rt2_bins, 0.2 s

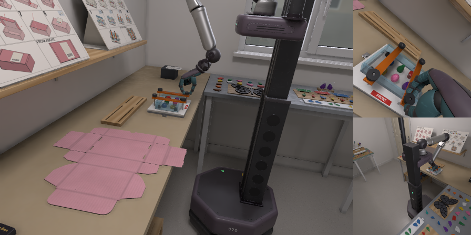R 356 9 865, 0 1 -100, 100 -1 0, 19, tips 14 28 124, 24 62 125, 6 62 125, -10 41 57, -21 40 52. Base. Camera 188 1274 1294, 15 -90 -42, -98 -20 7

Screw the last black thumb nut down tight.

0 128 128 128 128 128 48 244 128 128 128 128 128 128 128 128 128 128 128 128 128 128 128 128 128 128
